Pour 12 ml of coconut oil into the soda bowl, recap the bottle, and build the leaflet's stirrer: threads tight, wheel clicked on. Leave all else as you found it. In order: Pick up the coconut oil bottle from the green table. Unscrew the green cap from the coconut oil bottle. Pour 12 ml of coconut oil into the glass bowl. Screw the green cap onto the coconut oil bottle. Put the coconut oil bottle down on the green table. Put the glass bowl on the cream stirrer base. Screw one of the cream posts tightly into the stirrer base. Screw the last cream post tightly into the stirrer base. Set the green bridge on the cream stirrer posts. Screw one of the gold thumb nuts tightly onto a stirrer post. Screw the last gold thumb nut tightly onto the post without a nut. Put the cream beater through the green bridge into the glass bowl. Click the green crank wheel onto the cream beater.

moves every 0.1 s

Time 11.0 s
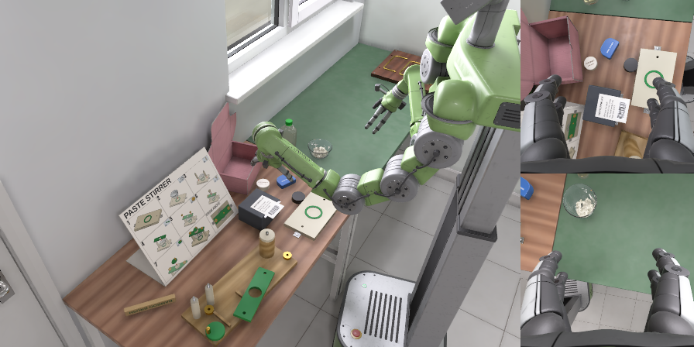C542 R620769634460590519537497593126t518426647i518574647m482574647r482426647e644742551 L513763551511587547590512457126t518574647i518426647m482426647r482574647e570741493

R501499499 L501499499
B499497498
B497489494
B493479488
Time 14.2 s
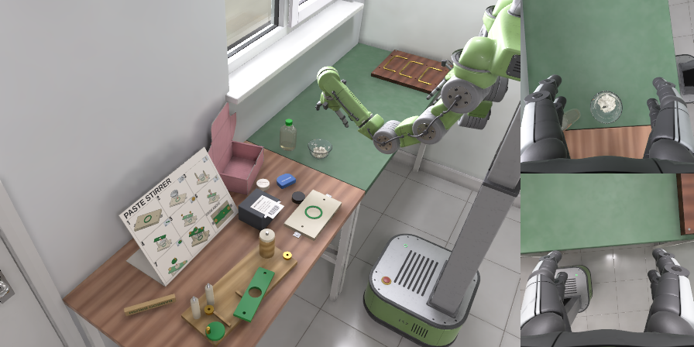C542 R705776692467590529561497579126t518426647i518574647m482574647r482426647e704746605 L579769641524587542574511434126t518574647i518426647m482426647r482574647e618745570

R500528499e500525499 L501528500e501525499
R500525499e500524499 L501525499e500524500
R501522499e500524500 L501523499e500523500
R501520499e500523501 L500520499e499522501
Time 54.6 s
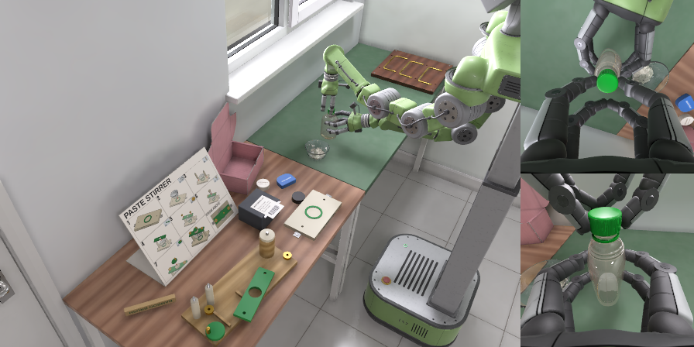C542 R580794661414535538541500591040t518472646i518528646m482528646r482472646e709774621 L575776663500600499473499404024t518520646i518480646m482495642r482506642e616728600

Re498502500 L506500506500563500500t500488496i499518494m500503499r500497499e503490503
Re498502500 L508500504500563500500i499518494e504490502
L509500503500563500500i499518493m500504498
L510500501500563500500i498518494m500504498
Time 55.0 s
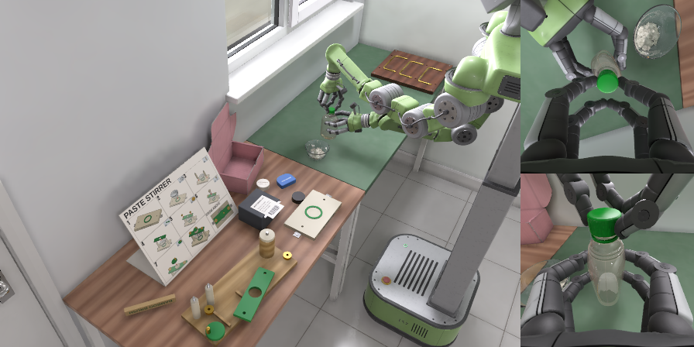C542 R580795661414534538541500591040t518472646i518528646m482528646r482472646e709775621 L578777666500600499408500461024t518520647i518480646m482494643r482507643e617724600

L510500499500563500500i498518494m500503498
L510500497500563500500t501488496i498517494r500497498
L509500495500563500500t501489497i498516495m500502499r500498499
L508500493500563500500t500489496i498517494
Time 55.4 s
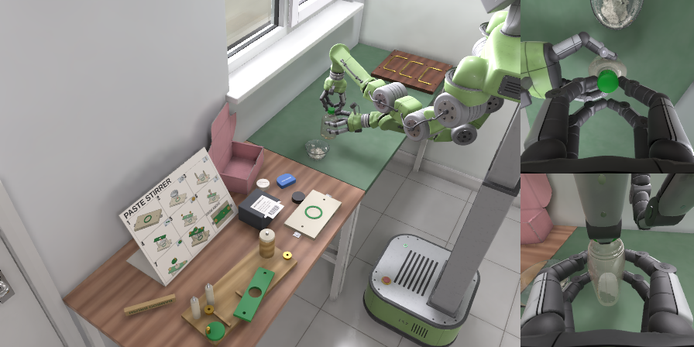C542 R580795661414534538541500591040t518472646i518528646m482528646r482472646e709775621 L581777665500600500412500547024t519521647i518480646m482494643r482507642e620722599

L507500491500563500500t500488496i498517494m500503499r500497499
L505500490500562500500t500489496i498515495m500502499r500498499e503499493
L503500490500562500500t500488496i498515495e502505494
Re499502500 L501500489500563500500i499515495e501502494
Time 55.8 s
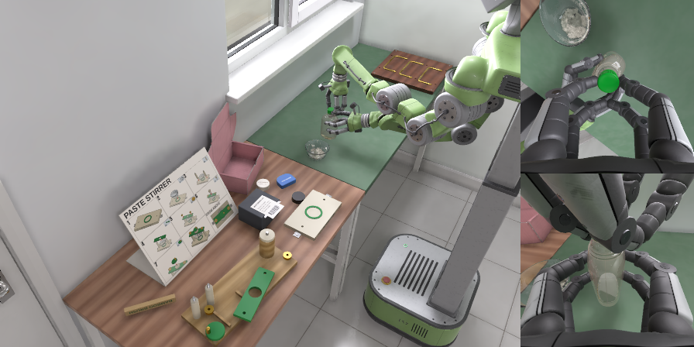C542 R580794661414535538541500591040t518472646i518528646m482528646r482472646e709775621 L583777662499600500481500598024t519521647i518481646m482493643r482507643e622722595

L499500489500563500500i499516495m500503499e500502494
L497499490499563500500i499516495r500497499e498502495
L495500491499563500500i499516495e497501497
L494500493500560500500i499516495r500498499e496500498
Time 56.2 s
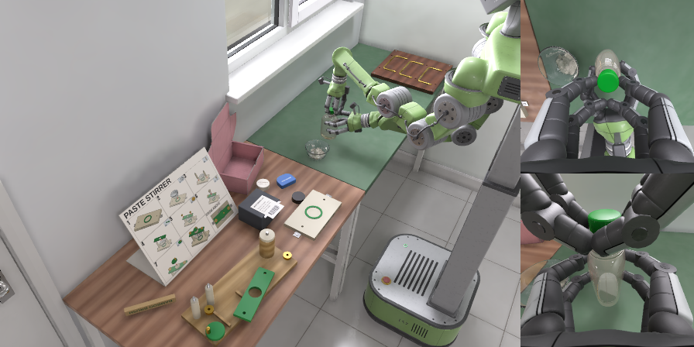C542 R580795661414535538541500591040t518472646i518528646m482528646r482472646e709776621 L582777659500600500565500576024t519521647i518481647m482494643r482507643e622723593

L494500494500555500500i499515495m500502499e496497498
L496500496500538500500t500489496i499515495r500499499e497497500
L498499498500517500500i499514495m500501499
Li499514495r500499500
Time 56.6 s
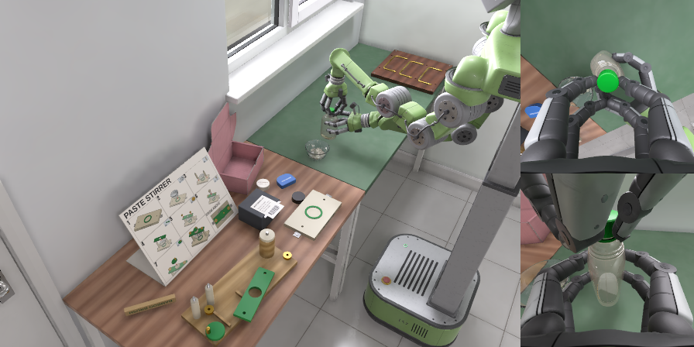C542 R580795661414535538541500591040t518472646i518528646m482528646r482472646e709775621 L580777657500600500595500531024t519521647i518480647m482494643r482507642e621722592

Lt500488496i499516494m500502499r500497499
Lt500489496i499515495m500503499
Lt500495498i499507498m500501499r500499499
Lt500501500i500499500m500499500r500501500
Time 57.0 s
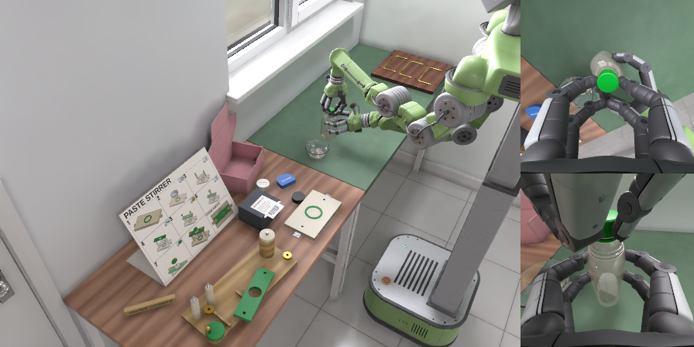C542 R580795662414535538541500591040t518472646i518528646m482528646r482472646e709775621 L580777657500600500595500531025t519521647i518480647m482493643r482507643e621722592

Lt500501500r500502500
Lt500501500i500498500m500498500r500502500
Lt500502500i500498500m500497500r500503500
Lt500504500i500496500m500496501r500504501
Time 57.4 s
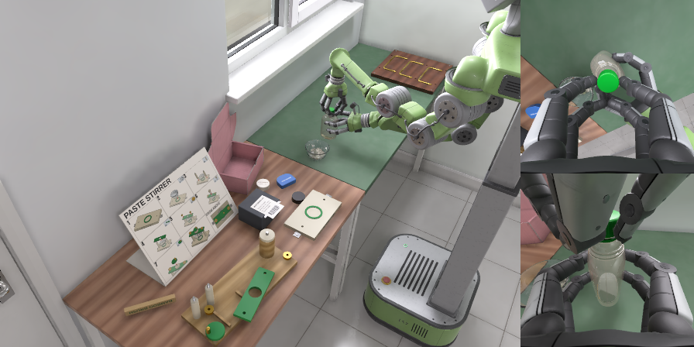C542 R580794661414535538541500591040t518472646i518528646m482528646r482472646e709775621 L580777657500600500595500531029t519523647i518478647m482492642r482509642e621722592

Lt500507500i500494500m500486503r500513503
Lt500504500i500496500m500485503r500514503
Lt500501500m500487503r500513503
Lm500492502
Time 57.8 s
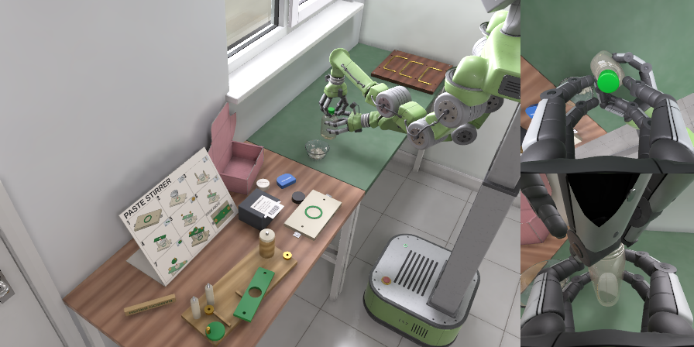C542 R580794661414535538541500591040t518472646i518528646m482528646r482472646e709775621 L580777657500600500595500531039t519529647i518473647m482478645r482522646e621722592

Lr500505501
hold
L503499499500491500500m500498500
L505498500500478500500
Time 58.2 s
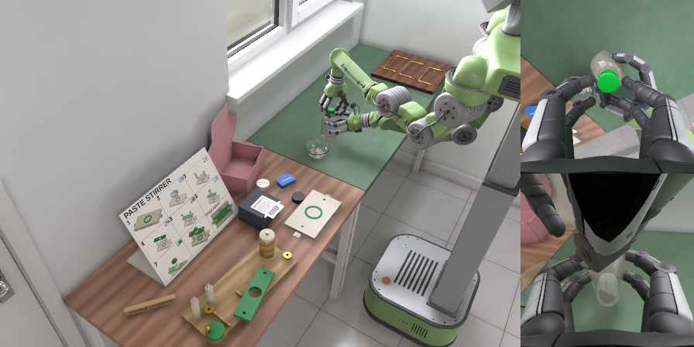C542 R580795661414535538541500591040t518472646i518528646m482528646r482472646e709775621 L580777657500600500594500535038t519528647i518473647m482474647r482526646e621723592

L507498502500462500500m500499500
L507499504500448500500
L507500506500440500500
L505499507500437500500
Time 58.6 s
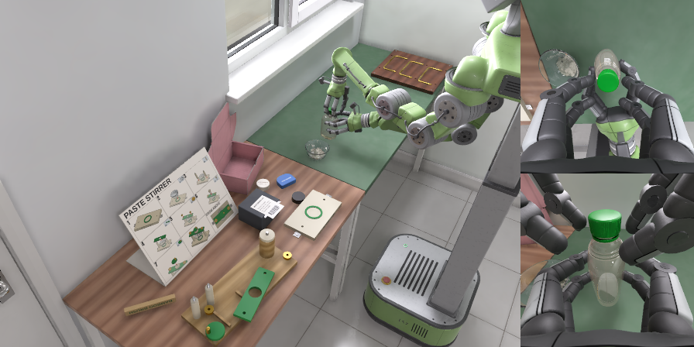C542 R580794661414535538541500591040t518472646i518528646m482528646r482472646e709775621 L583777659500600500552500586038t519528647i518473647m482473647r482527646e622726594

L503499508500437500500
L501499508500437500500
L499500508500437500500
L497499508500437501500
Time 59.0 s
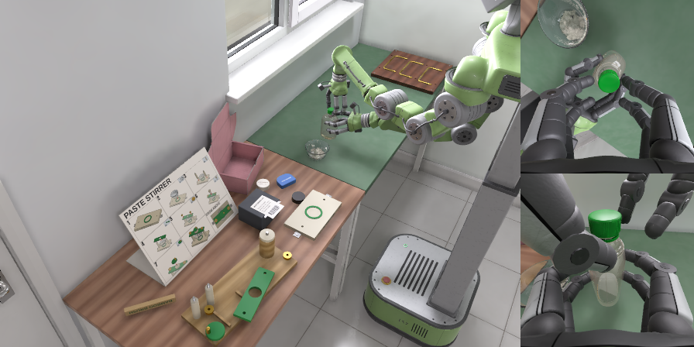C542 R580795662414535538541500591040t518472646i518528646m482528646r482472646e709775621 L583777663500600500466500594038t519528647i518473647m482473647r482527646e621729597

L495499506500437501500
L494499505500437500500
L492499503501437500500
L491499501501438500500t500498500i500502500m500501500r500499500
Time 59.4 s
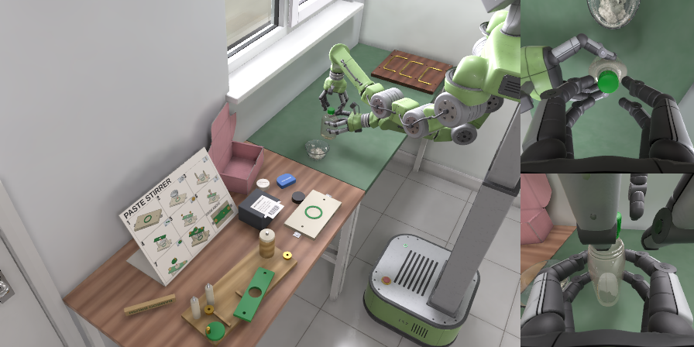C542 R580795662414535538541500591040t518472646i518528646m482528646r482472646e709775621 L581777666500600499405500532038t519528647i518473647m482473647r482527646e619729601

L492499499500446500500t500494500i500506500m500505500r500494500
L494499498500458500500
L497499498500474501500t500494500i500506500m500505500
Lt500494500i500506500m500505500r500495500
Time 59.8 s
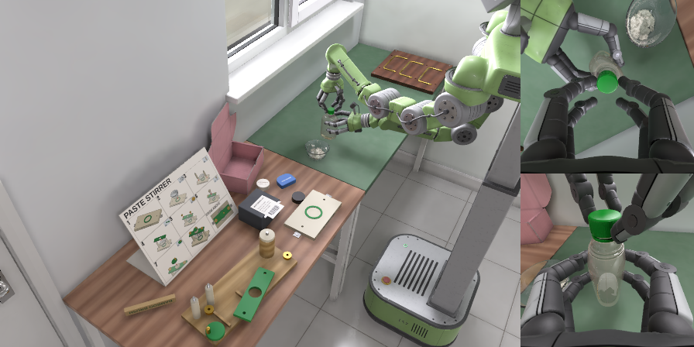C542 R580795662414535538541500591040t518472646i518528646m482528646r482472646e709775621 L578777666500600500403500474029t519522647i518478647m482477647r482522646e617730601

L501499499500498500500t500498499i500501499m500505500r500495500
Lt500490496i500514495m500512496r500488496
L502499499500509500500t500477489i500533484m500529486r500471486
L504499499500522500500t500466481i500547470m500541472r500459472
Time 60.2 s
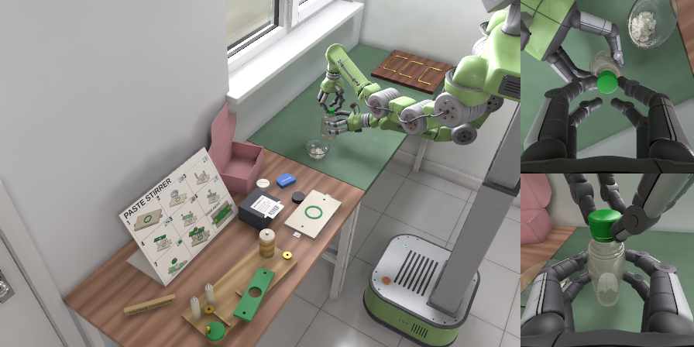C542 R580794662414535538541500591040t518472646i518528646m482528646r482472646e709775621 L578777666500600499404500473024t519520646i518480647m482490643r482509643e617730601

L507499499500538500500t500465480i500549467m500535475r500466475
L509499498500552500500t500464479m500531478r500470478
L510499496500560500500i500549467m500530479r500470479
L509499495500563500500t500464480
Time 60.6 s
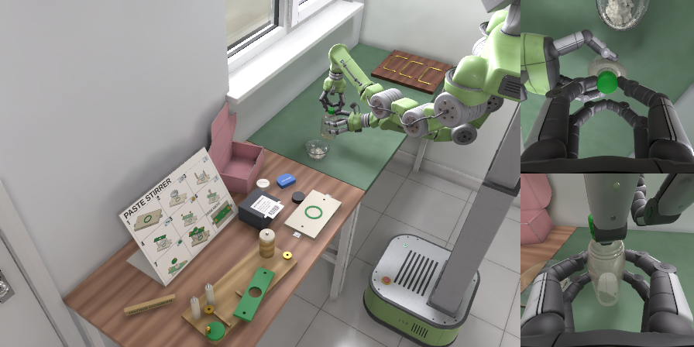C542 R580794661414535538541500591040t518472646i518528646m482528646r482472646e709775621 L581777666500600499408500539022t519519646i518480646m482495640r482504640e619730600

L508499493500563500500
L507499491500563500500
L505499490500563499500
L503499489500563499500
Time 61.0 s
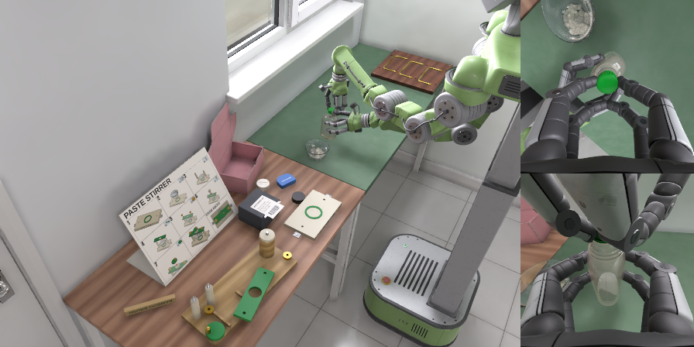C542 R580794661414534538541500591040t518472646i518528646m482528646r482472646e709775621 L583777663500600500473500596022t519519646i518480646m482495640r482504640e621729597

L501499490500554500500
L500499492500543500500
L499499494500534500500
L499499494500530500500
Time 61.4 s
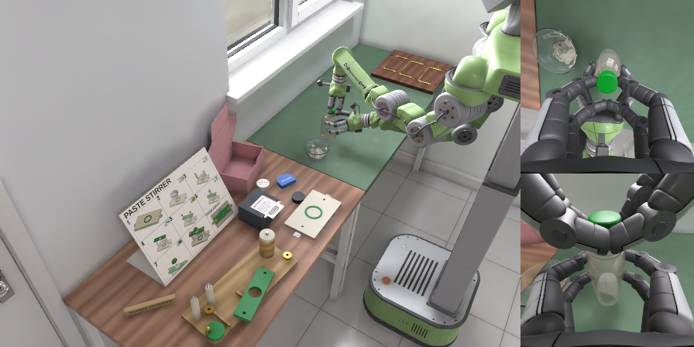C542 R580794661414534538541500591040t518472646i518528646m482528646r482472646e709775621 L583777660500600500537500593022t519519646i518480646m482495640r482504640e622728594

L498499494500529501500
L498499495500529501500
L498499496500521500500
L500499497500510500500
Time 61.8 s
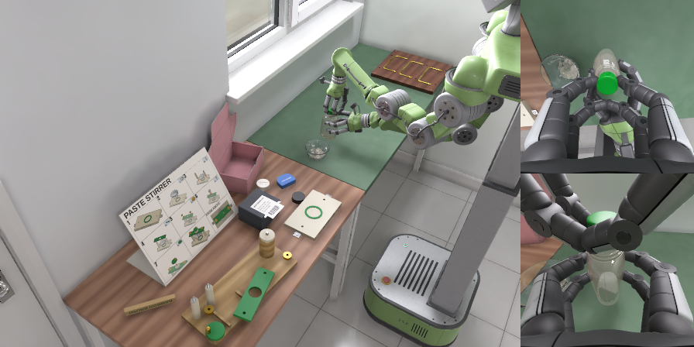C542 R580794661414534539541500591040t518472646i518527645m482528646r482471646e709775621 L582777659500600500567500574021t520518646i518481646m482495640r482504640e622726593

hold
Ri500462484m500461483
hold
L500499498499510500500
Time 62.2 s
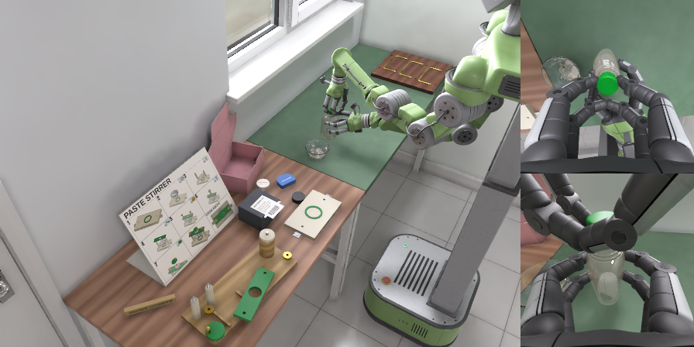C542 R580794661414534539541499591040t518471646i518527645m482528646r482471646e709775621 L582777658500600500570500571021t520518646i518481646m482495640r482504640e622726593

L498499496499523500500
L498499496500522500500
L500500497500512500500t497466480i501546468
L501500497500503500500t497467481i502544469m500529480r500471480
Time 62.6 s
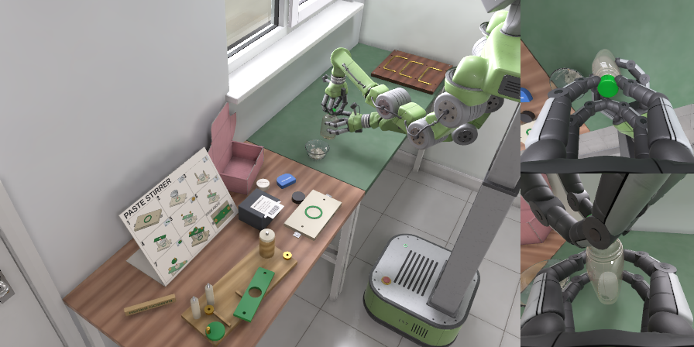C542 R580794661414534539541499591040t518471646i518527645m482528646r482471646e710775621 L581777658500600500585500553017t520517645i518484646m482495640r482504640e622725593

Lt498468482i502544471m500529481r500472481
Ri500463485r500542481 Li502543472m500528482r500473482
L500500497500509500500t499469483i502542472
L498499496500522500500i502542473m500527482
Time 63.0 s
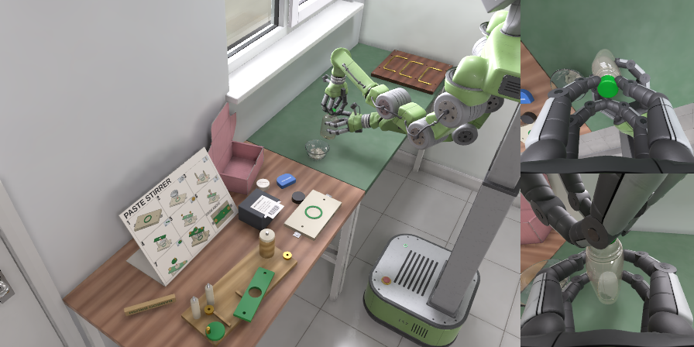C542 R580794661414534539541499591040t518471646i518526645m482527646r482471647e710775621 L581777658500600500587500548017t520517646i518484646m482495641r482505641e622725593

L498499496500522500500i502541473r500473482
Ri500465486r500542480 L500500496499512500500t499473485i502536477m500525484r500475484
Lt499475486i502534479m500524485r500477485
Lt499477488i502532481m500522487r500478487
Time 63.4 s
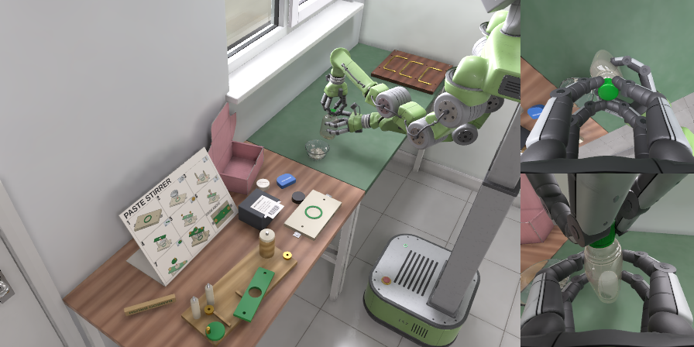C542 R580794661414533539541498591040t518469646i518525644m482527646r482470647e710775621 L580777658499600500596501529008t519513644i518489644m482495641r482505641e621723593

Ri500466487m500463483r500543479 Lt499481490i502527484m500519489r500481489
L501499496500499499500t499491497i501513495m500509496r500491496
Lt500501500i500501500m500501500r500499500
L500500496500499500500i500499500m500499500r500501500
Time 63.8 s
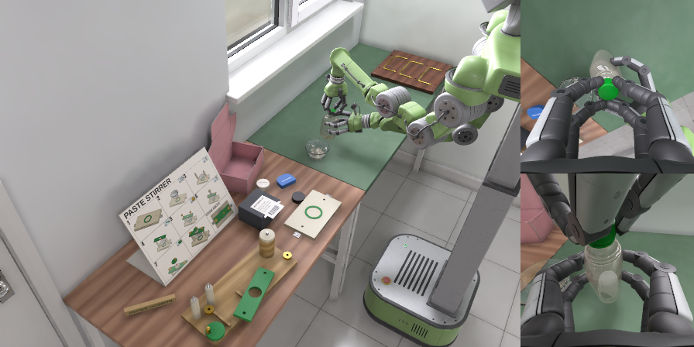C542 R580794661414533539540498591040t518470646i518525644m482527646r482470647e710775621 L580777658500600500596500529011t519515645i518487645m482494642r482506642e621723593

Lt500500499i500499499m500499499r500501499
L501500497t500500499i500499499m500499499r500501499
Lt499502499i500498499m500497500r500503500
Lt498509500i500490500m500487503r500513503
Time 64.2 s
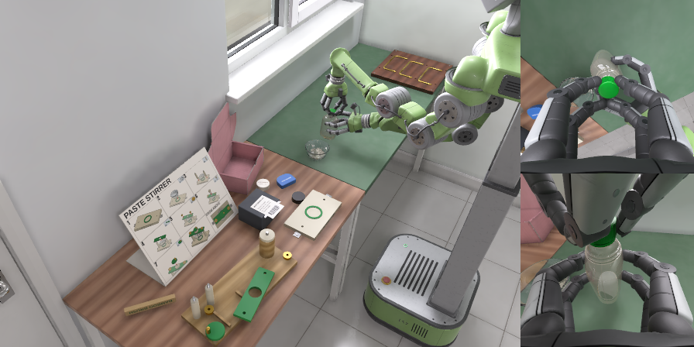C542 R580794661414534539541498591040t518470646i518526644m482527646r482470647e710775621 L580777658500600500596500529018t520518645i518484645m482492641r482508641e621723592

Lt498511501i500488501m500484504r500516504
Lt498511501i500488501m500485504r500515504
Ri500462485m500461483 Lt499505501i500494501r500510503
Lt500500501i500499501m500495502
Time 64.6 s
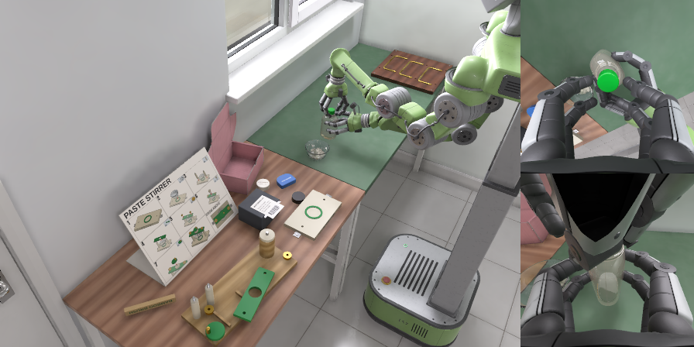C542 R580795662414535538541500591040t518472646i518528646m482528646r482472646e709775621 L580777657500600500596500530043t518530646i518471646m482476646r482524646e621723592

Ri500461483m500460482r500541480 Lt501497500m500497501r500503501
Li500502500
hold
Lr500501500
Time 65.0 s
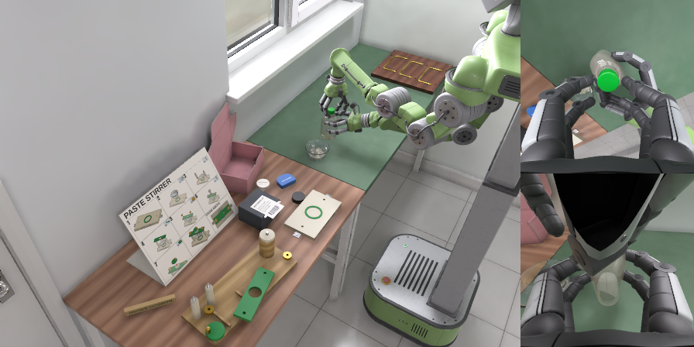C542 R580795662414535538541500591040t518472646i518528646m482528646r482472646e709775621 L580777657500600500595500530039t519527646i518472647m482474647r482526646e621723592

hold
hold
L501499499500499500500
L503499500500486500500
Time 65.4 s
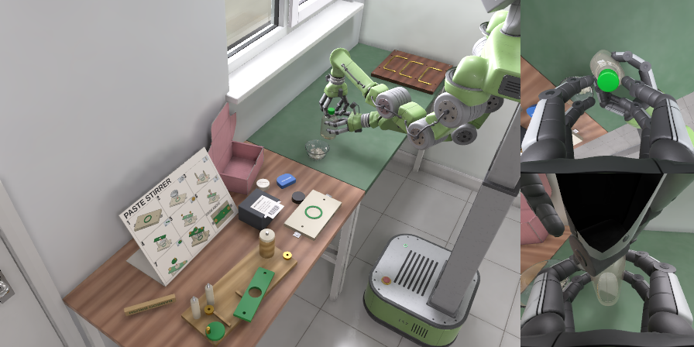C542 R580795661414535538541500591040t518472646i518528646m482528646r482472646e709775621 L580777657500600500595500530039t519527646i518473646m482473647r482527647e621723592

L505499501500468500500
L507500503500452500500
L507500505500443500500
L506499507500439500500
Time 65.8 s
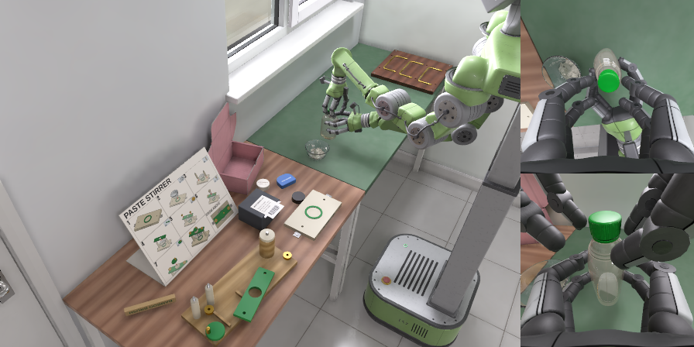C542 R580795661414535538541500591040t518472646i518528646m482528646r482472646e709775621 L583777659500600499562500579039t519527646i518473646m482473647r482527647e622726594

L505499508500437500500m500501500r500499500
L502499508500441501500t500494500i500506500m500505500r500493500
L501500507500448501500t500490500i500510500r500490500
L500499504501465500500t500493500i500506500m500505500r500495500
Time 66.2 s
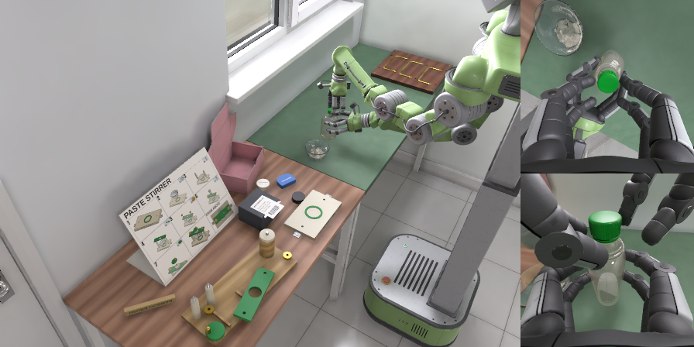C542 R580795662414535538541500591040t518472646i518528646m482528646r482472646e709775621 L583777662500600499492501600034t519525646i518475646m482475647r482524647e621729597

L500499501501484500500t500501500i500505500m500505500r500495500
L500499498500496500500i500499500m500505500
L501499498t500489497i500514496m500512496r500487496
L501499499t500475490i500531485m500529486r500470485
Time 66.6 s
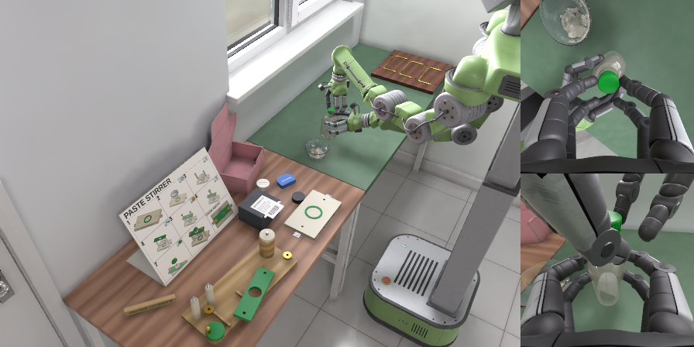C542 R580794661414535538541500591040t518472646i518528646m482528646r482472646e709775621 L583777663500600500470500595027t519522646i518479647m482483646r482516646e621730597

Lt500464482i500545471m500541473r500458472
Lt500464480i500547468m500535475r500465474
Lt499464479i500548467m500532477
Lt499465480r500469478
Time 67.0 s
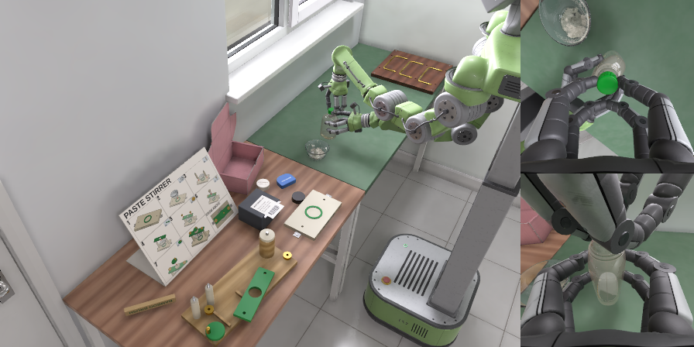C542 R580794661414534538541500591040t519472646i518528646m482528646r482472646e709775621 L583777663500600500470500595022t519519646i518481646m482494641r482504640e621730597

Lr500469477
Lt500465480
hold
L501499497500510500500
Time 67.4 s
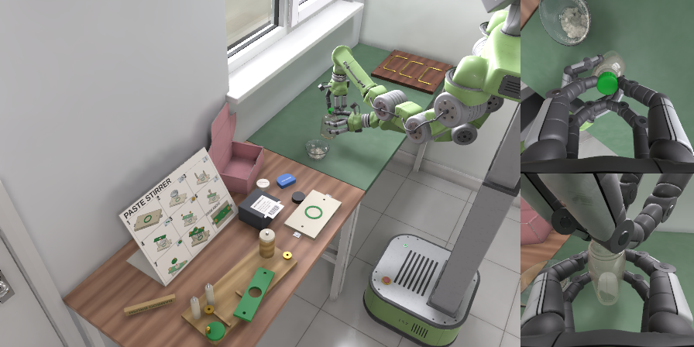C542 R580794661414534538541500591040t519472646i518528646m482528646r482472646e709775621 L583777663500600500470500595022t518519646i518481646m482494641r482504641e621730597

L502499495500523500500
L502499495500522500500
L501499497500511500500
hold
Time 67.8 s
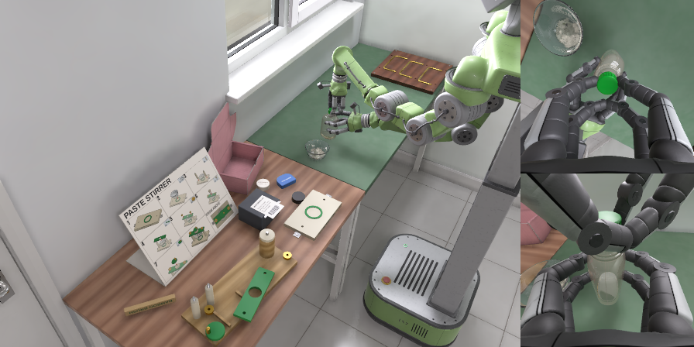C542 R580794662414534539541500591040t519472646i518528646m482528646r482472646e709775621 L584777662500600500493500600022t520519646i518481646m482494641r482504641e622729596

hold
Lt499476489i500535482m500522487r500478487
Lt500494498i500509497m500506497r500494497
Lt500501500i500499500m500499500r500501500
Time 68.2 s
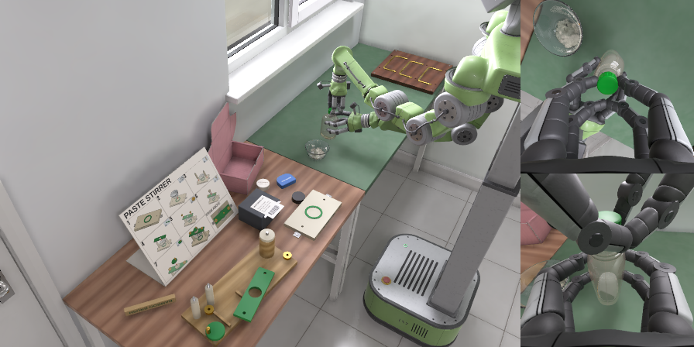C542 R580794662415534539542500591040t519472646i518528646m482528646r482472646e709775621 L583777662500600500493500600022t520519646i518481646m482494641r482504641e621729596

Lt500501500i500499500m500499500
R500499499 Lt499501500i500499500m500499500r500501500
Lt499502500i500498500m500499500r500502500
Lt499507500i500493500m500489502r500511502
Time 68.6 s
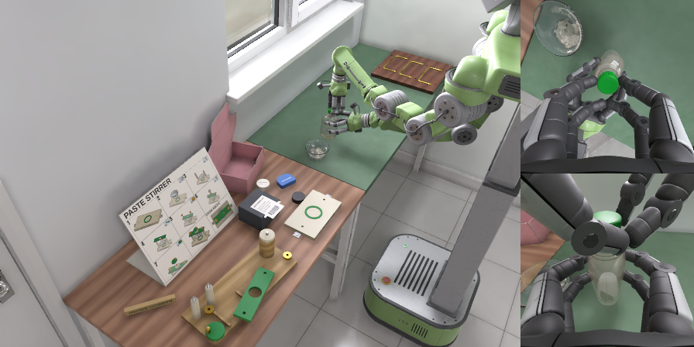C542 R580794662414534538541500591040t519472646i518528646m482528646r482472646e709775621 L583777662500600500494500600028t520522646i518478646m482491642r482506642e621729596

Lt499511500i500490500m500483504r500519504
Li500493500m500482504r500519504
Lt499503500m500487503r500514503
Lt500499500r500508501
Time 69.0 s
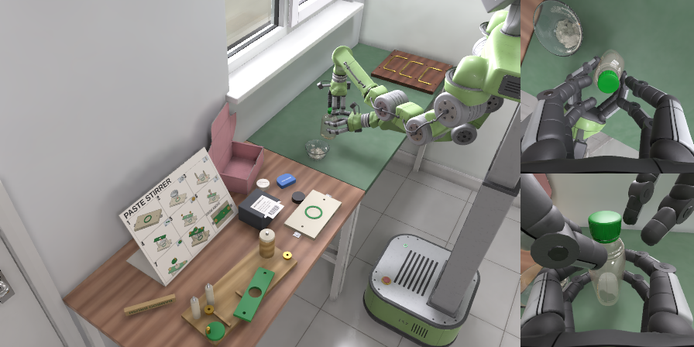C542 R580794662414535538541500591040t519472646i518528646m482528646r482472646e709775621 L584777662500600500494500600046t519532646i518470646m482476646r482523645e621729596

Lm500496501r500505501
hold
Lt500499500
Lm500499500
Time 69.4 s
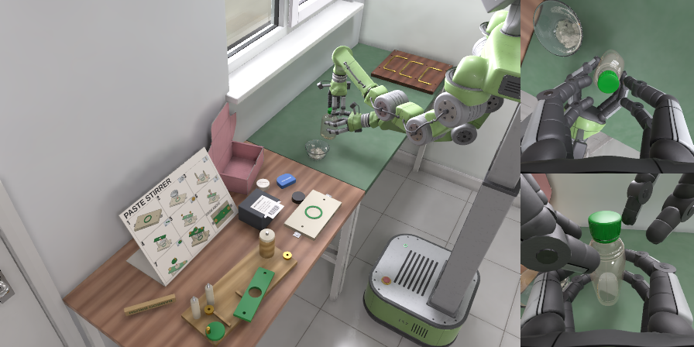C542 R580794662414535538541500591040t519472646i518528646m482528646r482472646e709775621 L583777662500600500494500600044t519530646i518470646m482471647r482530646e621729596

hold
L501498498t500501500i500499500m500498500r500501500
L501494498m500499500
L501488499
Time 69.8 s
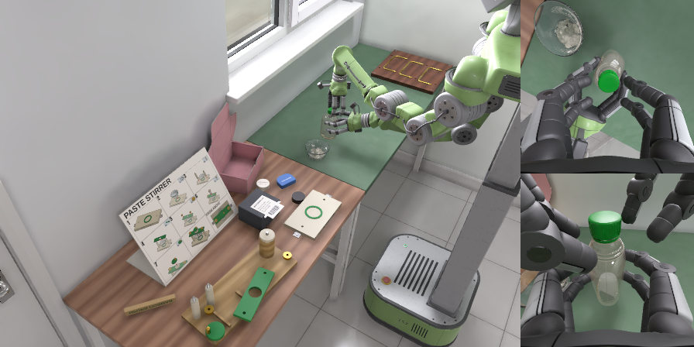C542 R580794662414535538541500591040t519472646i518528646m482528646r482472646e709775621 L584776662500600500494500600045t519531646i518470646m482469647r482530647e622729596

L501481499r500501500
L501477499
L500480499
L501487499
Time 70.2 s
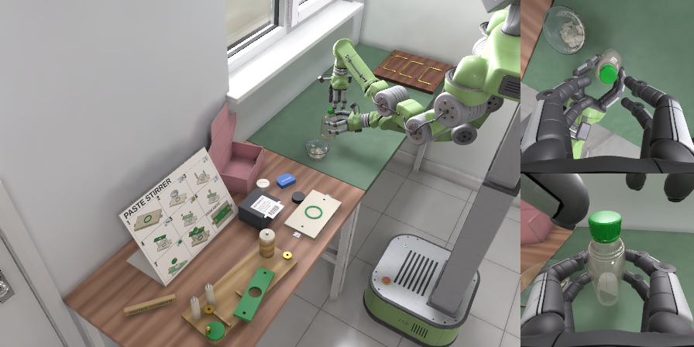C542 R580794662414535538541500591040t519472646i518528646m482528646r482472646e709775621 L584769662500600500494500600046t519531646i518469646m482469647r482531647e621724597

L501493499
hold
hold
hold
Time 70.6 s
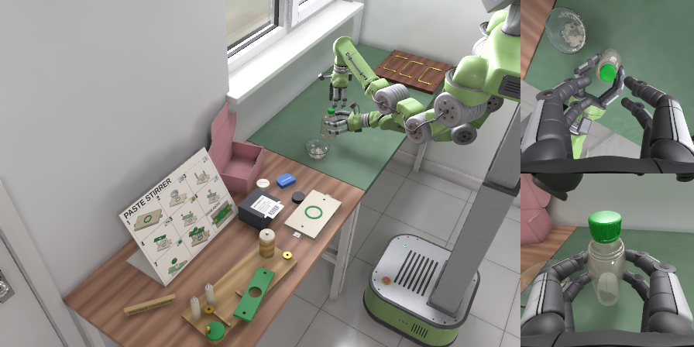C542 R580794662414535538541500591040t519472646i518528646m482528646r482472646e709775621 L584767662500600500494500600046t519531646i518469646m482469647r482531647e621723597

L498500494502502502500t500504500i500496500m500496500r500504500
L496500487505504504500t500510500i500490500m500490500r500510500e504511485
L491501476508508507500t500515500i500485500m500485500r500515500
L487501466510511509500t500517500i500482500m500482500r500518500
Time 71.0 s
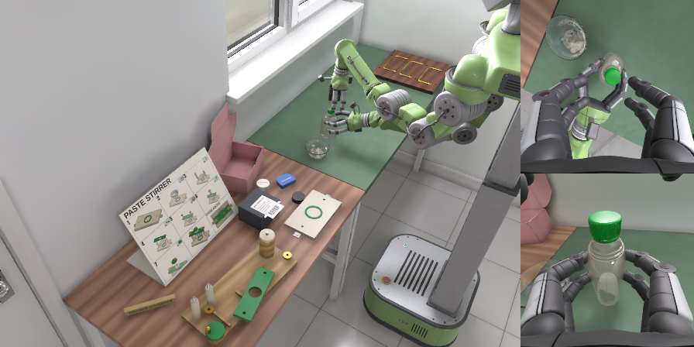C542 R580794662414535538541500591040t519472646i518528646m482528646r482472646e709774621 L581767658495600506500494600062t519540647i518462647m482462647r482539647e623728591

L483503456510514511500t500518500i500481500m500481500r500519500
R499499498 L480502451508516513500t500518500i500481500m500481500r500519500
R495499498 L479503449504517512500t500516501i500481500m500481500r500519500
R488500497500499500500 L478503450500518509500t500514500i500484500m500484500r500515500
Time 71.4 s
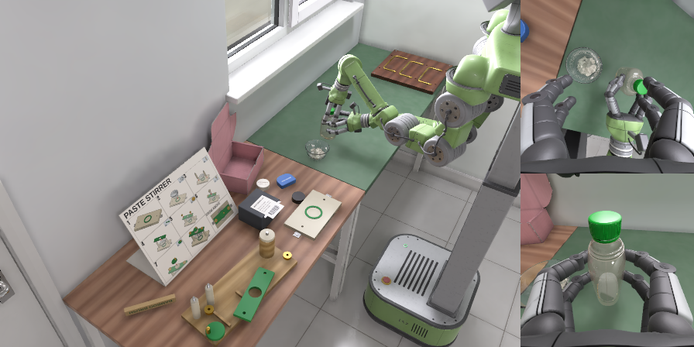C542 R579794661414535538541500591040t519472646i518528646m482528646r482472646e708774621 L573768639481596521524484596107t519562647i518439647m482439647r482561647e628740572

R477501495500498500500 L477503451497518507500m500490499
R466502492500497500500 L477503451496517506500t500505499
R456502489500496500500 L477503450495517505500
R450502487500495500500 L477503450495517504500
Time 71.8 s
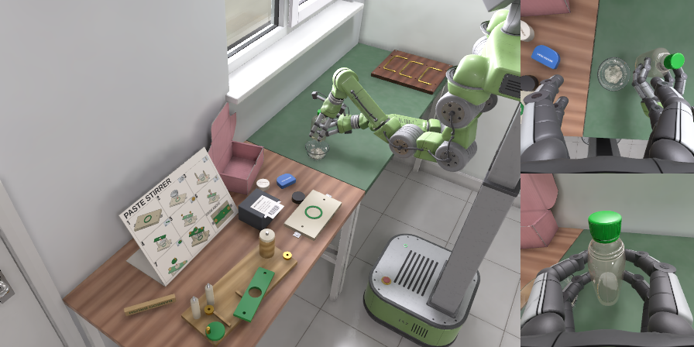C542 R565795658413535535537500593040t519472646i518528646m482528646r482472646e696773623 L563769619478595522548491587126t519571647i518429647m482429647r482571647e630743560

R447500486500495500500 L478502450495517504500
R448499485500495500500 L479502452496516504500
R452500484500495499500 L483502460498513504500
R457501485500495499500 L487501469499511504500
